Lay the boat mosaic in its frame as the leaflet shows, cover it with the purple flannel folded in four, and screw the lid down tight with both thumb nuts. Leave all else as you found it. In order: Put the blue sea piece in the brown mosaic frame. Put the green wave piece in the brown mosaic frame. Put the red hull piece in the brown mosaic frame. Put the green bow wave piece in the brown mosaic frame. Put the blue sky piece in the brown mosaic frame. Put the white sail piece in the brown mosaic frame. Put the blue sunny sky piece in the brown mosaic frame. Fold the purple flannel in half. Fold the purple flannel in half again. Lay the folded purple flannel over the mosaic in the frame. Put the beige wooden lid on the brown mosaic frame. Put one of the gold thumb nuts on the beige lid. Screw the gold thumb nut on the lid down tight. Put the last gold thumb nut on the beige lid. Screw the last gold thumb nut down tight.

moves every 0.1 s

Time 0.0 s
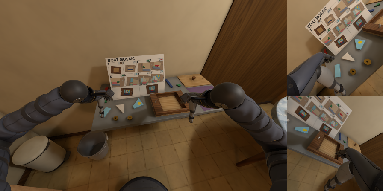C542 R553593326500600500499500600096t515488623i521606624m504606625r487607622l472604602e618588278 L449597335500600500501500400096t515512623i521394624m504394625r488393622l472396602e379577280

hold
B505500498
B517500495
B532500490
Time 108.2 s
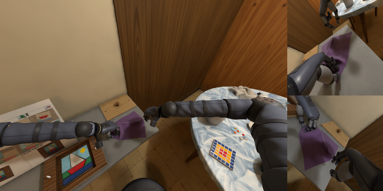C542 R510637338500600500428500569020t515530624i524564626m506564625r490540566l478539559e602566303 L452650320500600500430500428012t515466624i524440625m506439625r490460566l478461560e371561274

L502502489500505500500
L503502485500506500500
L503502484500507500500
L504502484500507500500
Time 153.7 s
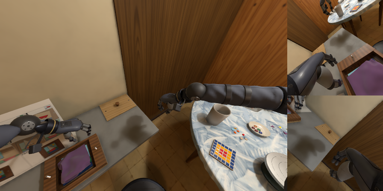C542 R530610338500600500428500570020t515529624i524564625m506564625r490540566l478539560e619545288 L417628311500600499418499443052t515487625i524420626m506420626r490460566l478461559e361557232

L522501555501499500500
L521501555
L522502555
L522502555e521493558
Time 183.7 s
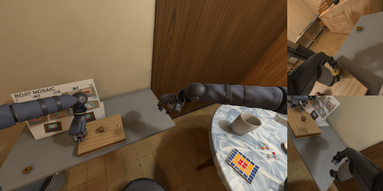C542 R530610338500600500428500570020t515529624i524565625m506564625r490540566l478539560e619546288 L410636314500600500509500600021t515472624i524438626m507435625r490457556l478458550e375559280

hold
Lt498489497i499506498
Lt499495499i500503499m500504499
Lt500501500i500499500m500499500
Lt500502500i500498500m500498500
Lt500503500i499497500m500497500
Lt500504500i499496500m500496500
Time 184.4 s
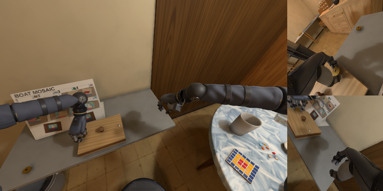C542 R530610338500600500428500570020t515529624i524564625m506564625r490540566l478539560e619546288 L410636314500600500509500600026t515474625i524435626m507433625r490457556l478458550e375559280

Lt500504500i500493500m500495500r500501502l500501501
Li500493500m500497500r500502506l501502505
Lt500501500i500496500r500501505l500502504
Li500499500m499500500r500501503l501501506
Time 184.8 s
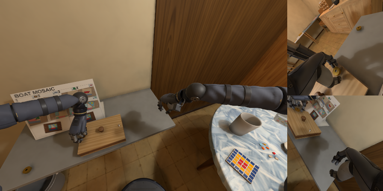C542 R530610338500600500428500570020t515529624i524564625m506564625r490540566l478539560e619546288 L410636314500600500509500600035t515478624i523428626m507428625r490459561l478460554e375559281

Li500501500r500500502l500501504
L500499500500492500500r500500502l501501504
L501499500500481500500r500500502l500500502
L501500500500467500500r500500502
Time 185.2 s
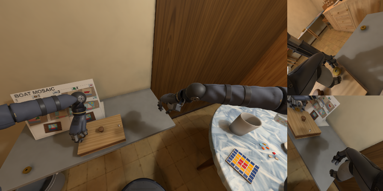C542 R530610338500600500428500570020t515529624i524564625m506564625r490540566l478539560e619546288 L410636314500600500500500600034t515478624i523428626m506428625r490459563l479461559e374559279

L501500500500454500500r500500502l500500501
L500500500500447500500r500500502e484499471
L500500499500445500500
L500500499500445500500r500501501
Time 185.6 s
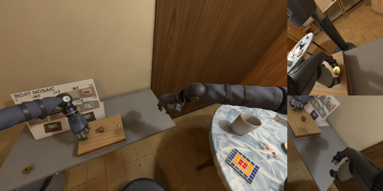C542 R530610338500600500428500570020t515529624i524564625m506564625r490540566l478539560e619546288 L411636314499600500428500569034t515478624i523428626m506428625r490459565l478461560e368559268

L500500499501446500500
L500499500501446500500
L501499500501445499500
L501499500501449499500
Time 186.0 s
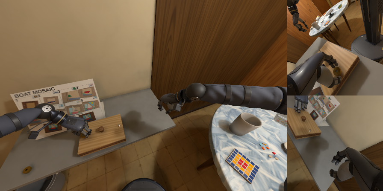C542 R530610338500600500428500570020t515529624i524564625m506564625r490540566l478539560e619546288 L411636314499600499400499493034t515478624i523428626m506428625r490460566l479461560e362558248

L500499500501453500500
L500500500501458500500
L501500499501465500500
L501500499500471500500
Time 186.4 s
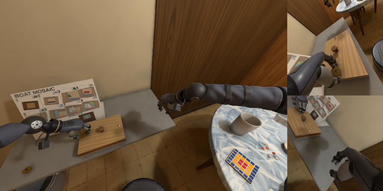C542 R530610338500600500428500570020t515529624i524564625m506564625r490540566l478539560e619546288 L411636314499600499424499435034t515478624i523428626m506428625r490460566l479461560e361555236

L501499500500473500500
L501500500500473500500
L501500500501473499500
L501500500501472500500
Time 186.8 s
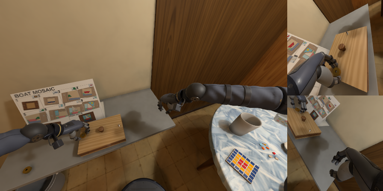C542 R530610338500600500428500570020t515529624i524564625m506564625r490540566l478539560e619546288 L411636314500600500456500410034t515478624i523428626m506428625r490460566l479461560e361554232

L500499500500472500500
L500499501500471500500
L500500501500466500500
L500500501500462500500
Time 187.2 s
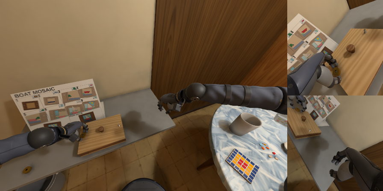C542 R530610338500600500428500570020t515529624i524564625m506564625r490540566l478539560e619546288 L411636314500600499500499400034t515478624i523428626m506428625r490460566l479461560e361555235

L499500501500456500500e502509537
L499500501500450501500
L500499501500453501500e510508554
L501501500499463501500
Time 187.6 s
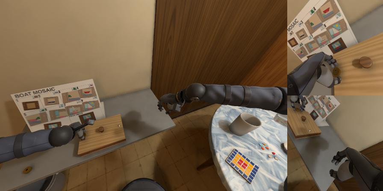C542 R530610338500600500428500570020t515529624i524564625m506564625r490540566l478539560e619546288 L411636314501600501564500423034t515478624i523428626m506428625r490460566l479461560e363559253

L500500501499476501500
hold
L499500499
hold
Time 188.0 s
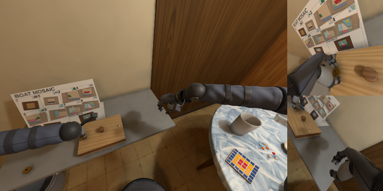C542 R530610338500600500428500570020t515529624i524564625m506564625r490540566l478539560e619546288 L411636315500600500579500438034t515478624i523428626m506428625r490460566l479461560e365561260

hold
Lt500495500i500506500m500505500
hold
Lt500495500i500506500m500505500
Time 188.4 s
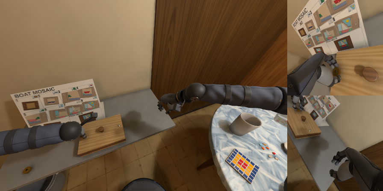C542 R530610338500600500428500570020t515529624i524564625m506564625r490540566l478539560e619546288 L411636315500600500579500438026t515474625i523434626m506433626r490460566l479461560e365560260

Lt500495500i500506500m500505500
Lt500500499i500506500m500501500
Lt500498499i500502499m500502499
Lt501493498i500503498m500504498r500500499l500500499
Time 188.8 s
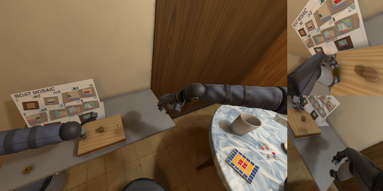C542 R530610338500600500428500570020t515529624i524564625m506564625r490540566l478539560e619546288 L411636315500600500579500438024t515474624i524437626m506434626r490460566l479461560e365560260

Lt501488498i499503498m500505498r500500497l501500497
L501500499500506500500t501489498i499504499
L500500499500516500500r500500497l501499497
L500500500500530500500t501491498m500505498r500500497l501499497
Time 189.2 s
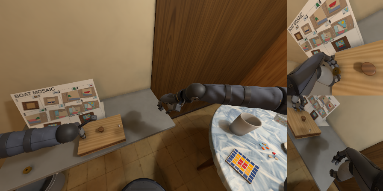C542 R530610338500600500428500570020t515529624i524564625m506564625r490540566l478539560e619546288 L411636314500600500571500430022t516472624i523437625m506434625r490460563l479461557e364560257

L500500500500544500500i500505499m500505498
L500500499501549499500t499489497m500506498r500500497l500500498
L500500499501546499500t499488497i499505499r500500497l500500498
L500500500500542500500m500506498l500500498
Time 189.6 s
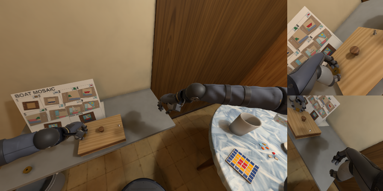C542 R530610338500600500428500570020t515529624i524564625m506564625r490540566l478539560e619546288 L411637314500600499504499400020t517471624i524438625m506435625r491460559l479460553e361556238

L499500500500536500500i499505498r500499498l500499498
L499500500501531499500t498488497
L499500501501528499500l500499499
L499499501501527499500r499499499l500499499
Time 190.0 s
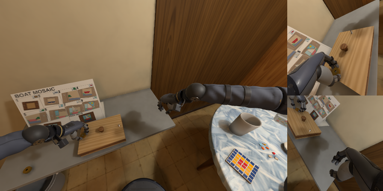C542 R530610338500600500428500570020t515529624i524564625m506564625r490540566l478539560e619546288 L411637314500600499458499409020t516472624i524438625m506435625r491459557l479459552e361555232

L499500501500527500500
L499500502500527500500
L499499502500527499500r500498499
L499500502500528499500
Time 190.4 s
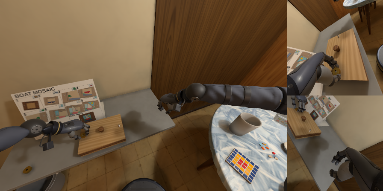C542 R530610338500600500428500570020t515529624i524564625m506564625r490540566l478539560e619546288 L411637314500600499425499433020t517472624i524438625m506435625r490458556l478458551e361555235

L499500502500533500500
L500499502501540500500
L500500502500545499500
Re499500500 L500500503500550499500t496488496i499505499e506505542
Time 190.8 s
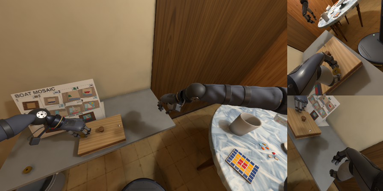C542 R530610339500600500428500570020t515529624i524564625m506564625r490540566l478539560e619546288 L411637314499600500401499489020t517472624i524438625m506435625r490457556l478458551e362557245

L501499503500554499500
L501499503500555500500
L502500502499555500500e516503548
L502499502499555500500
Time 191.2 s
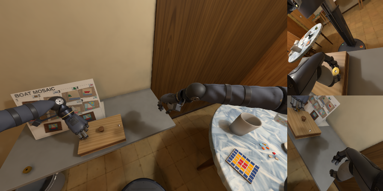C542 R530610338500600500428500570020t515529624i524565625m506564625r490540566l478539560e619545288 L411636314500600500418500558020t517472624i524438625m506435625r490457556l478458551e367559264

L502499502500555500500
L502500502500555500500
L503499501499551500500e516499528
L503499501499540501500
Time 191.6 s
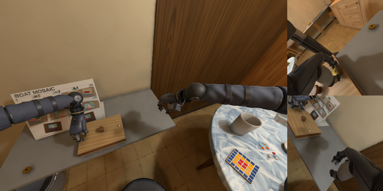C542 R530610338500600500428500570020t515529624i524564625m506564625r490540566l478539560e619545288 L410636314501600500485500599020t516472624i524438625m506435625r490457556l478458551e373559278

L503499501500527501500
L503499500500513500500
hold
hold
Lt495488497
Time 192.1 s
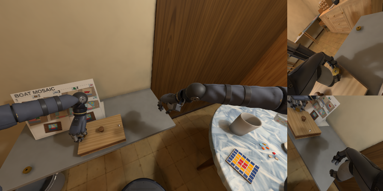C542 R530610338500600500428500570020t515529624i524564625m506564625r490540566l478539560e619545288 L410636314500600500509500600020t516471624i524437625m506434625r490457556l478458551e375559280

L501499500
hold
hold
hold
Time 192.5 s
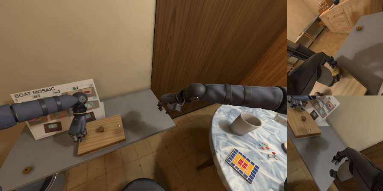C542 R530610338500600500428500570020t515529624i524564625m506564625r490540566l478539560e619545288 L410636314500600500509500600020t514471624i524438625m506434625r490457556l478458551e375559280

Lt498492498i499503499m500505499
Lt500498500i500501500m500502500
Lt500501500i500499500m500499500
Lt500502500i500498500m500498500
Lt499503500i500496500m500496500
L501500500t499504500i500495500m500496500
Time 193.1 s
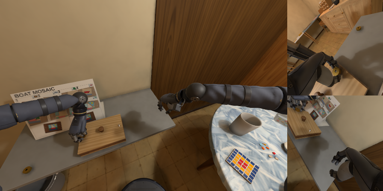C542 R530610338500600500428500570020t515529624i524564625m506564625r490540566l478539560e619545288 L410636314500600500509500600026t515474624i524435625m506431626r490457556l478458551e375559280

Lt500504500i500492500r500500503l501502503
Li500495500r500501504l500502505
Lr500502507l500501504
Lr500501504l500500502
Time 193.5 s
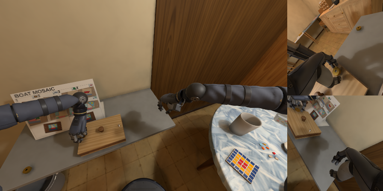C542 R530610338500600500428500570020t515529624i524564625m506564625r490540566l478539560e619545288 L410636314500600500509500600034t515478624i524428626m506429626r490458560l478460555e375559280

L500500500500498500500r500500503l500500502
L501500500500488500500r500500502
L502500499500475500500l500500502
L501500499500461500500r500500502
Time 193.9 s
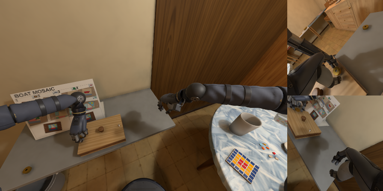C542 R530610338500600500428500570020t515529624i524564625m506564625r490540566l478539560e619545288 L411636314500600500490500599034t515478624i524428626m506429626r490459564l478460557e374560278

L500500499500451500500r500501501l501500502e486499476
L500500499500447500500r500501501
L500499500500445500500r500501501
L500499500500445500500
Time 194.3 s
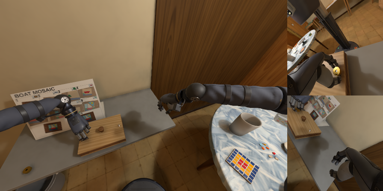C542 R530610338500600500428500570020t515529624i524565625m506564625r490540566l478539560e619545288 L411637314499600499422500563034t515478624i524428626m506429626r490460565l479460559e367560266

L500499500501446500500
L501499500501446500500
L501500499501446499500
L500500499501450499500
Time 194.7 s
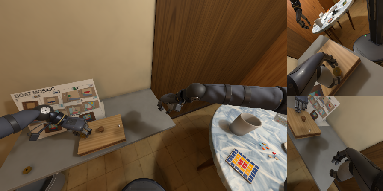C542 R530610338500600500428500570020t515529624i524565625m506564625r490540566l478539560e619545288 L411637314499600499401499486034t515478624i524428626m506429626r490460566l479460559e362558247

L500499500501455500500
L501499500501461500500
L501500500501468500500
L501500500500472500500
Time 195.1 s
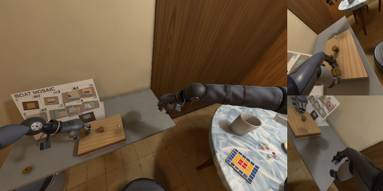C542 R530610338500600500428500570020t515529624i524564625m506564625r490540566l478539560e619545288 L411637314500600500426499432034t515478624i524428626m506429626r490460566l479460559e361555235

L501499500500473500500
L501499500500473500500
Re500500501 L501500500500473500500e500503494
L500500500500472500500
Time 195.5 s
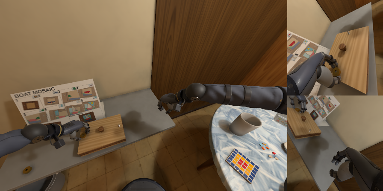C542 R530610338500600500428500570020t515529624i524564625m506564625r490540566l478539560e619545288 L411636314500600499459499409034t515478624i524428626m506429626r490460566l479460559e361555232

L499499501501472500500
L500501500500469500500
L500501500500464500500
L500499501500460500500
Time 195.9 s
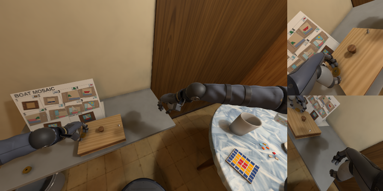C542 R530610338500600500428500570020t515529624i524564625m506564625r490540566l478539560e619545288 L411636314500600499499499400034t515478624i524428626m506429626r490460566l479460559e361556236

L500500501500454501500
L500500501500450501500e508509555
L500500501500456501500
L499500501499467501500
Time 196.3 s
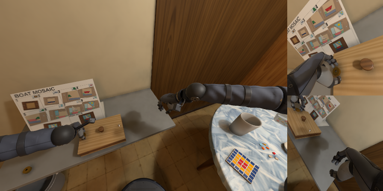C542 R530610338500600500428500570020t515529624i524565625m506564625r490540566l478539560e619545288 L411636315501600501568500427034t515478624i524428626m506429626r490460566l479460559e364560255

L500500499499482501500
L500500499
L500500499499499500500
hold
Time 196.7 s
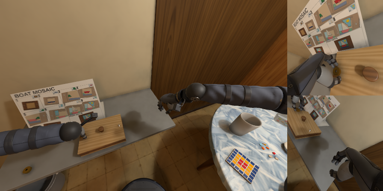C542 R530610338500600500428500570020t515529624i524564625m506564625r490540566l478539560e619545288 L411636314500600500579500439034t515478624i524428626m506429626r490460566l479460559e365561260

L500500501
Lt500497500i500504500m500504500
Lt500495500i500506500m500506500
Lm500506500
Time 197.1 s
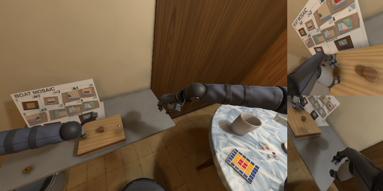C542 R530610338500600500428500570020t515529624i524564625m506564625r490540566l478539560e619545288 L411636315500600500579500439029t515476624i524432626m506432626r490460566l479460559e365561260

Lt500496500i500506500m500506500
Lt500501500i500506500m500501499
Li500506500
Lt501495499i499502499m500504498
Lt501490498i499504498m500507498r500500497l500500498
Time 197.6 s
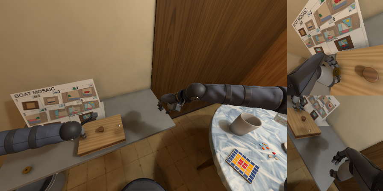C542 R530610338500600500428500570020t515529624i524564625m506564625r490540566l478539560e619545288 L411636315500600500579500439024t515474624i524436626m506434625r490460566l479460559e365561260

L501500499500501500500t501490498
L501500499500510500500r500500497l501500497
L501500499500522500500r500500497
L501500499500537499500t500491498i499505499m499507498r500500497l501499498
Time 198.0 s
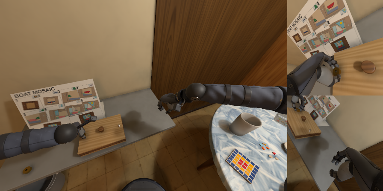C542 R530610338500600500428500570020t515529624i524564625m506564625r490540566l478539560e619545288 L411636315500600499562500422022t515473624i524437625m506434625r490460562l479460556e364560255

L501500499500548499500i499504499r500500497l500500498
L500500499501548500500t500490498i499504499r500500497l500500498
L500500499501543500500t500489497i499505498m500508497l500500498
L500500499500539499500t499488497r500499497l500499498
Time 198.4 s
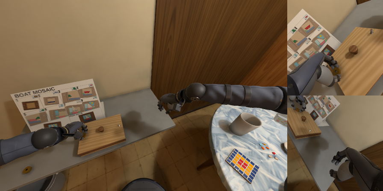C542 R530610338500600500428500570020t515529624i524565625m506564625r490540566l478539560e619545288 L411636314499600499498499400021t516472624i524437625m505435625r491460559l479460553e361556236

L500500500500534499500l500499498
L500500500500529499500
L500500500500527500500t499489497i499504499r499499499l500499499
L500500500501527500500t498492498i499502500m501506498l500499499
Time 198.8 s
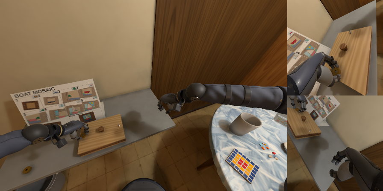C542 R530610338500600500428500570020t515529624i524564625m506564625r490540566l478539560e619545288 L411636314500600499455499411021t516473624i524438625m505435625r490459557l478459551e361554232

L499500500501527500500r499498499
L499500500500527500500
L500500501500528500500t498490498i500504499
L500501501500530500500t497489497m500507497
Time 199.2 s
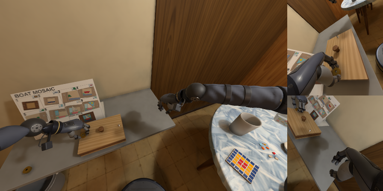C542 R530610338500600500428500570020t515529624i524565625m506564625r490540566l478539560e619545288 L411636314500600500426500432022t516473624i524437625m507435625r490457556l478458551e361555235

L499500501500536500500t497487497i499504499
L500500501500542500500i499504499
L500500501500547500500e504506538
L500500501499552500500
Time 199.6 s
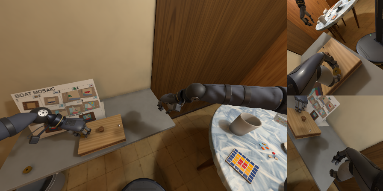C542 R530610338500600500428500570020t515529624i524564625m506564625r490540566l478539560e619545288 L411637314500600500401500487021t516473624i524438625m507435625r490457556l478458551e362558247

L500500501499555500500
L500500501500555500500e514506548
L501500501500555500500
L501500501500556501500
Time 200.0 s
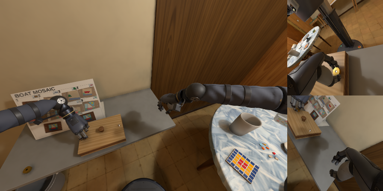C542 R530610338500600500428500570020t515529624i524564625m506564625r490540566l478539560e619545288 L411637314501600501430500571021t516473624i524437625m507435625r490457556l478458551e367560265

L501500501500556501500e518500538
L501500501499555501500
L502500501499547502500t496488497m499508498
L502500501500536502500
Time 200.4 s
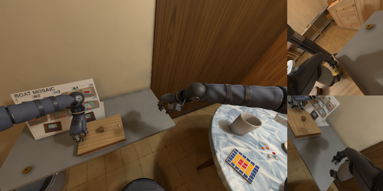C542 R530610338500600500428500570020t515529624i524564625m506564625r490540566l478539560e619545288 L411636314501600500490500600021t516472624i524437625m507435625r490457556l478458551e374560278

L502500501500522501500
hold
Lt495489497m500508497
hold
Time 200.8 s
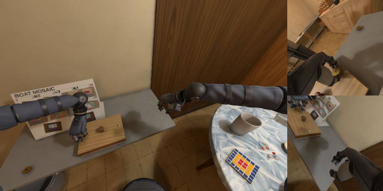C542 R530610338500600500428500570020t515529624i524564625m506564625r490540566l478539560e619545288 L411636314501600500509500600021t516472624i524437626m506435626r490457556l478458551e375560280

L501500500500500500500
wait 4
Lt497494498i500502499m500504498
Lt501500500i500501500m500501500
Lt500501500i500498500m500499500
Lt500503500i500497500m500497500
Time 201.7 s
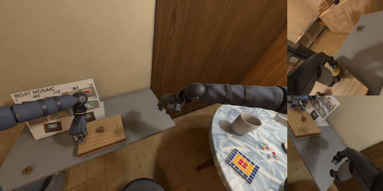C542 R530610338500600500428500570020t515529624i524564625m506564625r490540566l478539560e619545288 L411636314501600500509500600023t516473624i525436626m506434626r490457556l478458551e375560280

Lt499504500i500496500m500496500
Lt499505500i499493500m500495500r500501502l500501501
Lt499502500i499494500r501503503l500500503
Li499497500r500502506l500501503
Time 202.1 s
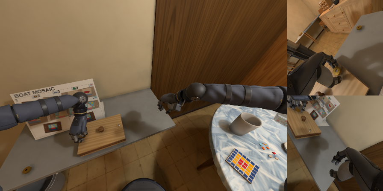C542 R530610338500600500428500570020t515529624i524565625m506564625r490540566l478539560e619545288 L411636314501600500509500600034t515478624i524429626m506429626r490459558l478459552e375560280

Lr500501504l501502506
Lr500500503
L500499500500494501500r500500502l500500503
L500500500500483501500r500500502l500500502
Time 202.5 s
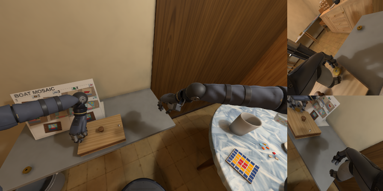C542 R530610338500600500428500570020t515529624i524565625m506564625r490540566l478539560e619545288 L411636314500600500505500600034t515478624i523428626m506428626r490460562l478460558e375560280

L500501500500470500500r500500502
L500500499500456500500r500500502
L500499500500448500500r500500502e485497474
L500500500500446500500r500500502l501500501
